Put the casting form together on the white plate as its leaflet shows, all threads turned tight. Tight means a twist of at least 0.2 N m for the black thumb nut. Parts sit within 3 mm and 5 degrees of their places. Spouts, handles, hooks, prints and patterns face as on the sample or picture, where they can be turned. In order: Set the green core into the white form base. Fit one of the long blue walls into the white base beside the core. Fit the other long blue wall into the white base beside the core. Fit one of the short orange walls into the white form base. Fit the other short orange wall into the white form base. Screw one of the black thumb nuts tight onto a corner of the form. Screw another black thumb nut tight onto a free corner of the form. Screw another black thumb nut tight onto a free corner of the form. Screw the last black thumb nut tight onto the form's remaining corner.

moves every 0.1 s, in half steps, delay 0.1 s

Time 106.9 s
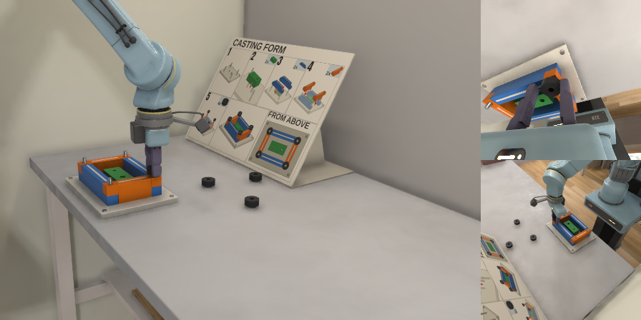C519 R462585473500600500541500409036e402479479

R509500498500442500500
R512498503500414500500
R512500511498392500500
R509500515498384500500
R504500516500382500500
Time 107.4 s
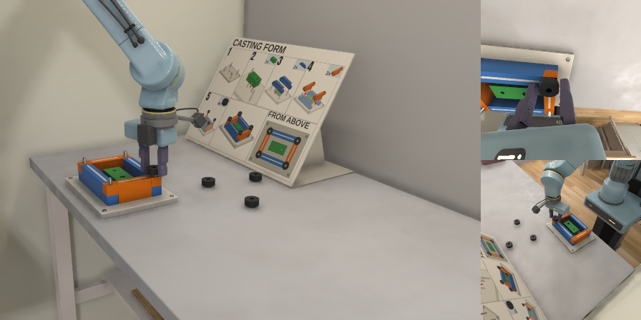C519 R465585474500600500587500450036e408476472

R502500517500382500500
R497500518498384500500
R494500517498382500500
R490500514500382500500
R487500511500382500500
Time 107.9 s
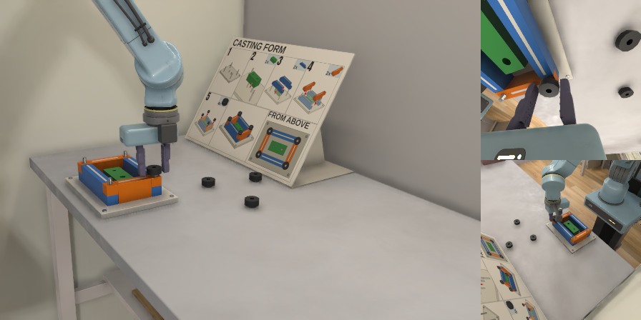C519 R464585479500600500582500557036e414472463

R483500508500382500500
R482500506498382500500
R484500500498384500500
R482500497500384500500
R485500494500384500500
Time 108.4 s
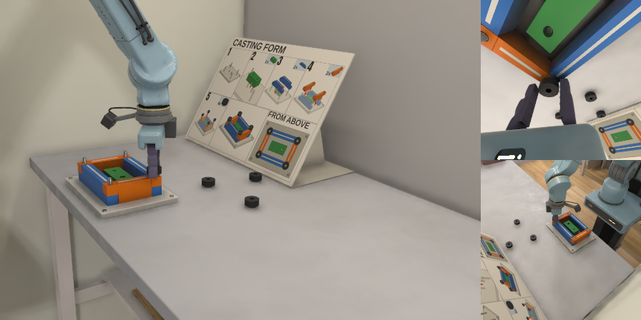C519 R460585481500600500484500599036e418469453

R486500490500384500500
R489500487498384500500
R492500483498384500500
R494500484500384500500
R499500481500382500500
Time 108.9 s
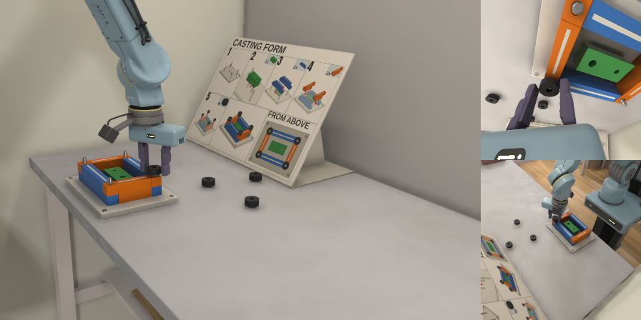C519 R457585478500600500404500529036e423468443

R503500482500384500500
R506500483500382502500
R510500486500382500500
R513500489500386500500
R515502491500388500500
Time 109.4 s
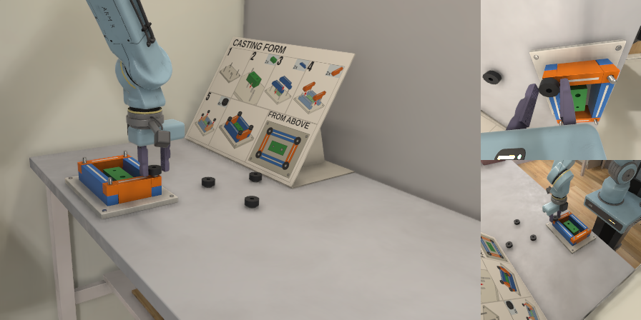C519 R458585473500600500432500426036e430469432

R516502494500390500500
R515500498500396500500
R512498503500412500500
R508500508500432500500
R504500507500462500500
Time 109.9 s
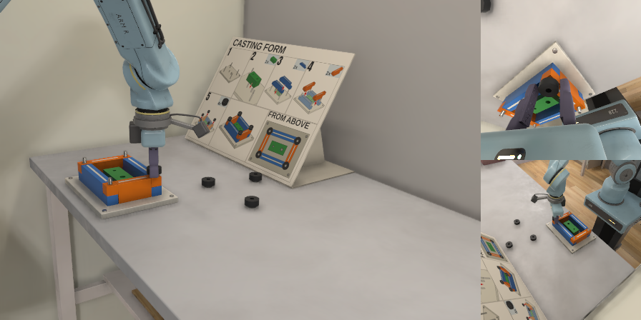C519 R462585472500600500524500403036e438474423

R501500502500488500464
hold
hold
hold
hold
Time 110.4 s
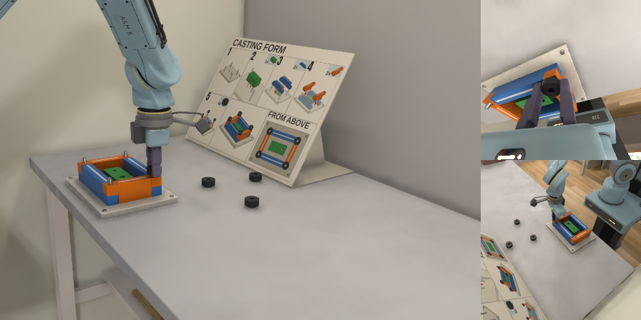C519 R462585473500600501540500409027e439475422

hold
R500502498500502500500
R499502498500522502500
R495502497500548502500
R490502498500576500500
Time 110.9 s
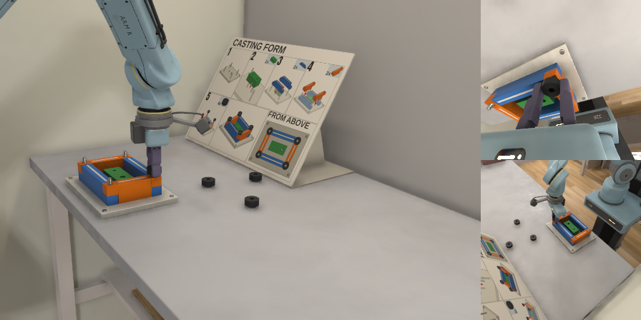C519 R462585473500600501535500406026e439474422

R488502499500598500500
R487502501500608502500
R489502503500612500500
R488502505500614500500
R489502510502618500500
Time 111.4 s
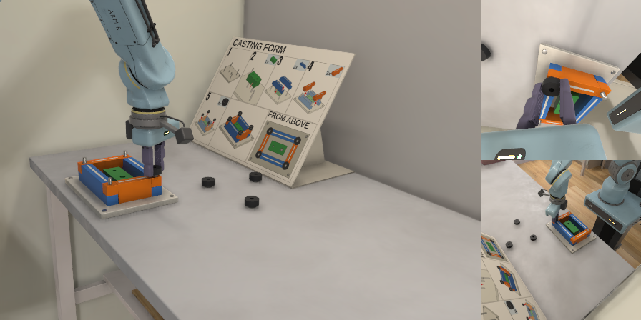C519 R459585474500600500449500414026e432470430

R493502511502616500500
R495500513502618500500
R498500514502620500500
R501500513502616500500
R505500514502616499500
